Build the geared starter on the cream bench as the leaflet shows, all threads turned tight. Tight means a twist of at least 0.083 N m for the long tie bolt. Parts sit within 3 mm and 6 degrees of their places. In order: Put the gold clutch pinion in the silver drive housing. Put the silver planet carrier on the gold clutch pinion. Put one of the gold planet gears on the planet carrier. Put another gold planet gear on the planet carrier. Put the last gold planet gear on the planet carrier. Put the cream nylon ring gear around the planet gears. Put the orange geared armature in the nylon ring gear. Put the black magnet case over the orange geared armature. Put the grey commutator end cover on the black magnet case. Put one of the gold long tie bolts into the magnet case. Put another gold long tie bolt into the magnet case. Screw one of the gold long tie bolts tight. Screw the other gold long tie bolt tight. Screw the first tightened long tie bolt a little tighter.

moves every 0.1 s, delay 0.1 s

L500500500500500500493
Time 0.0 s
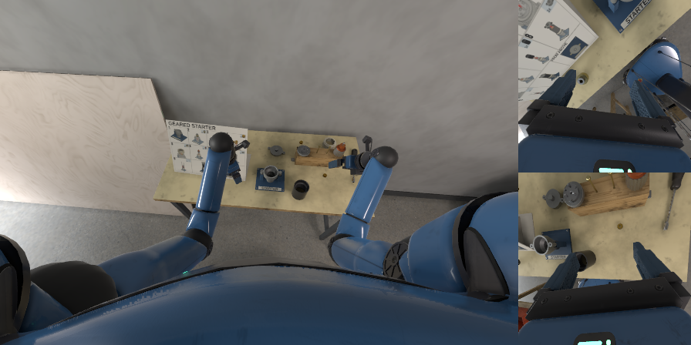C559 R589676360483589543598518502094e562650269 L470677353504599513548509413094e451647273

L494507501501496497500
L485518503503490493486
L478525504504486491500
L476527505505485490493
L477527505506486490500
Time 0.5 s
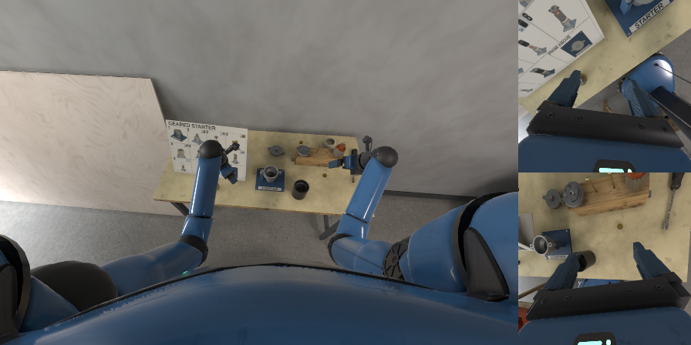C559 R589676360483589543598518502094e562650269 L462687355514597520565506424073e446649266

L478526505507486491493
L477526506508485492500
L477526506508485492493
L477525506508485492500
L476525506508485493493
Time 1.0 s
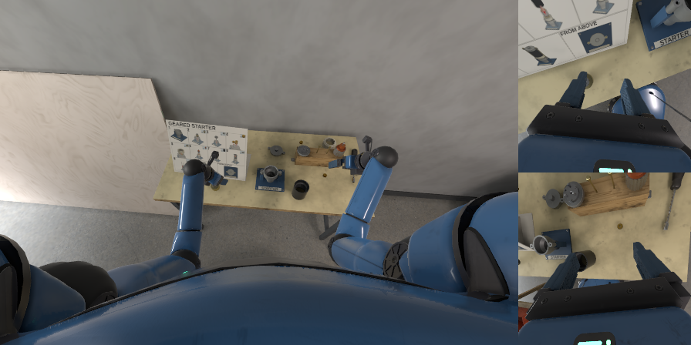C559 R589676360483589543598518502094e562650269 L449701359521590538584503446059e442652256

L475526506509485493500
L475525506510485494500
L482518504507489496500
L493507501503495498500
L499501500
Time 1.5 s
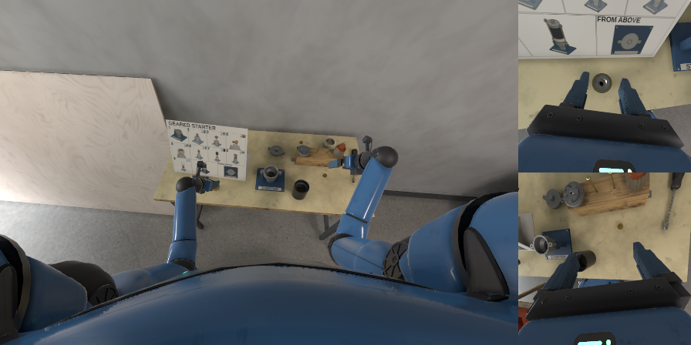C559 R589676360483589543598518502094e563650269 L439712361520582554594499466052e441652252

hold
hold
hold
L502510503
L503520506
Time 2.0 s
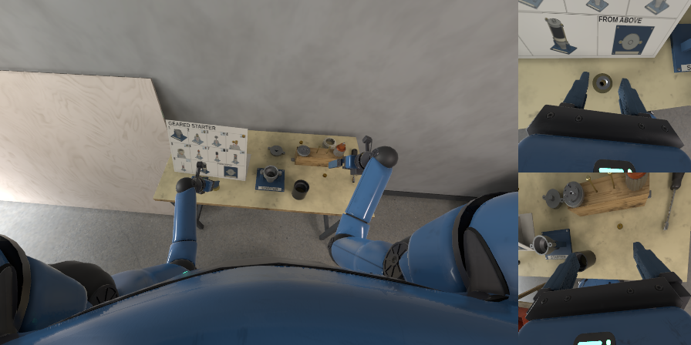C559 R589676360483589543598518502094e562650269 L439714362520582554594500466052e441652253

L502520506
L501514503
L501507500
hold
R500499499
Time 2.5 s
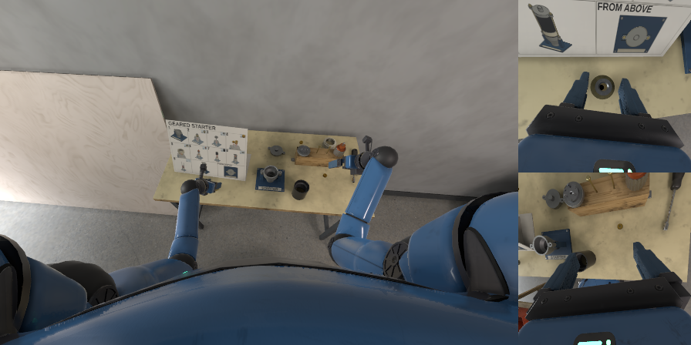C559 R589676360483589543598518502094e562650269 L440721363520582554594500466052e441652255

L499499500500500501460
L499500500500500500460
L500500500500500500460
L500500500500500500460
L500500500500500500470
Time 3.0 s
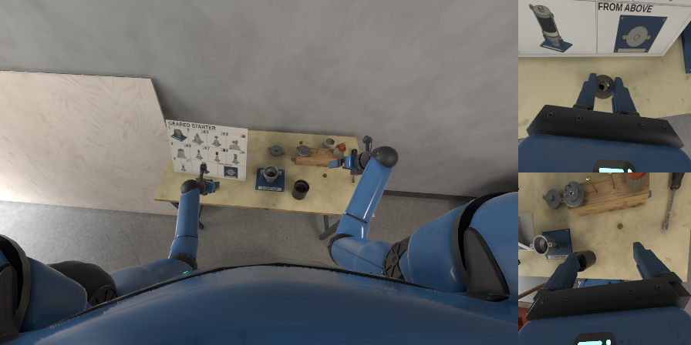C559 R589676360483589543598518502094e562650269 L440721363519582554594500466027e441652255

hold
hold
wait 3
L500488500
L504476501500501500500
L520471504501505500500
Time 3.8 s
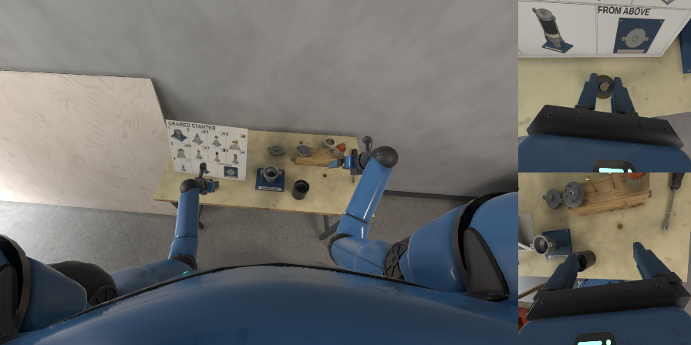C559 R589676360483589543598518502094e563650269 L440716363520582553594500465027e441652254

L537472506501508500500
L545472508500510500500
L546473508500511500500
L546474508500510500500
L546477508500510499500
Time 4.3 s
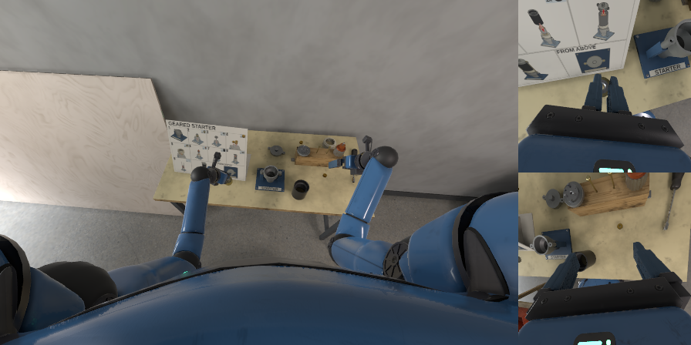C559 R589676360483589543598518502094e562650269 L464701367528582549586501449000e444651258

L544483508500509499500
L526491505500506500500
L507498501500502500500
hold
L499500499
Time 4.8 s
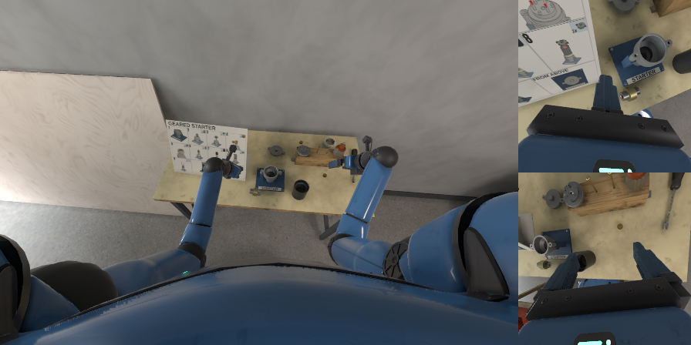C559 R589676360483589543598518502094e562650269 L476697370533582547581500442000e446650263

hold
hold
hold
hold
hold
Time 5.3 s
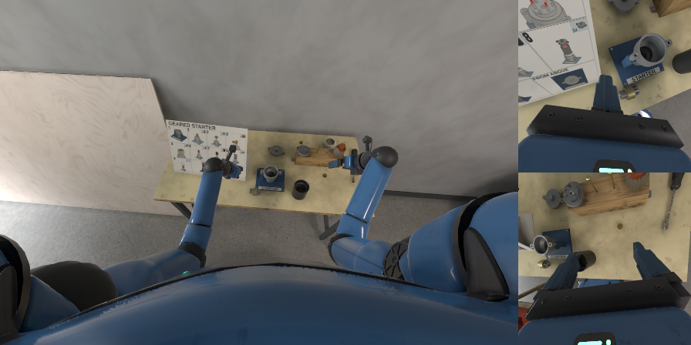C559 R589676360483589543598518502094e562650269 L476696370533582547581500442000e446650263

L500499499502507503540
L500499498503514506540
L500498498503516507540
L501498498504516506540
L501498498504516506540
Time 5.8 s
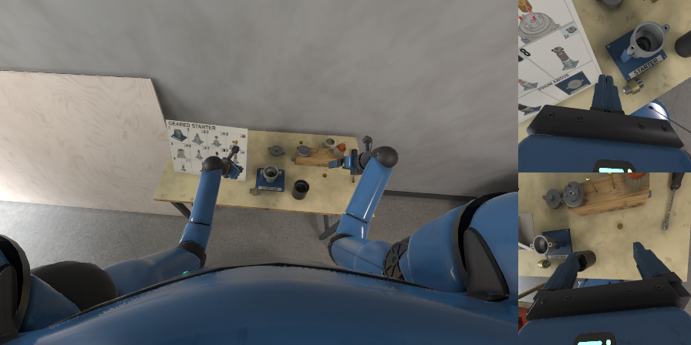C559 R589676360483589543598518502094e562650269 L476696369535583543565511425014e446650264

L500498498504516506537
L500498498504516506500
L501498498504516506500
L501498498504516505500
L500499498504516505500
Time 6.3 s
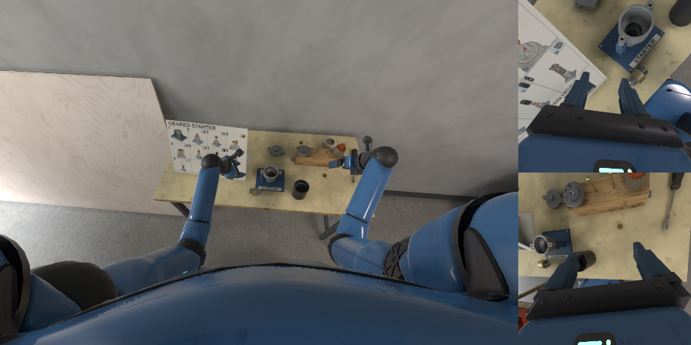C559 R589676360483589543598518502094e562650269 L476695368539584538537524410051e446649266

L500499498505516505500
L500498498505516505500
L500498498505516505500
L500499498505516505500
L501499497505516504500
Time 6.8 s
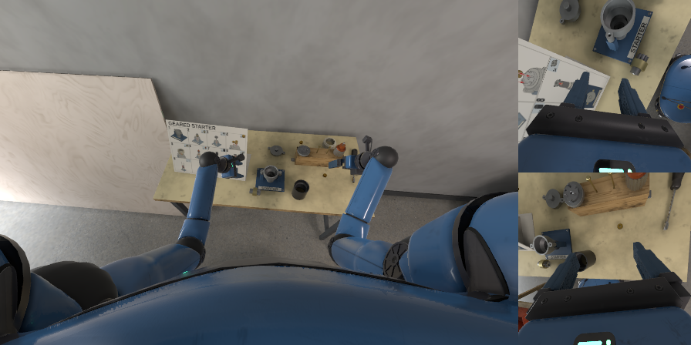C559 R589676360483589543598518502094e562650269 L476694367542584534505535406051e445649267

L501498498505516504500
L500498498505516504500
L500498498505516504500
L500498498506516504500
L500498498506516503500
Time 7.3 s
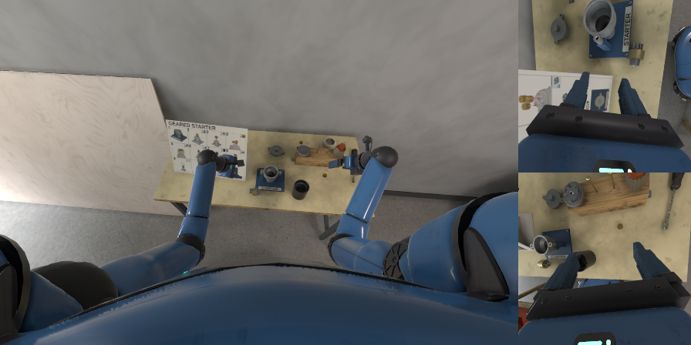C559 R589676360483589543598518502094e562650269 L477694366545584529474544414051e445648269

L500498497505516503500
L500498498506516503500
L501498498506516503500
L501499498506516503500
L500498498506516503500
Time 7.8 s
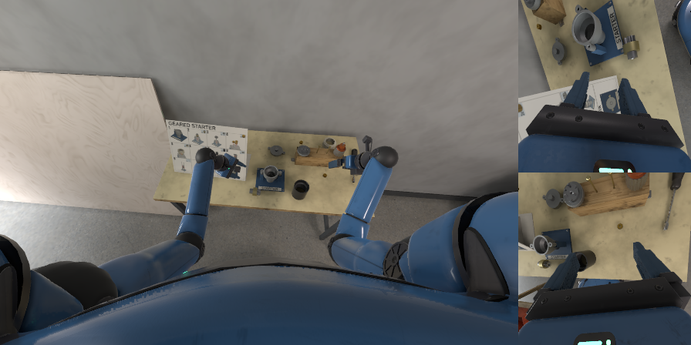C559 R589676360483589543598518502094e562650269 L477693364549584524446550432051e444648270

L500498498506516503500
L501498498506516502500
L501498498507516502500
L500498497507516502500
L500498497507516502500
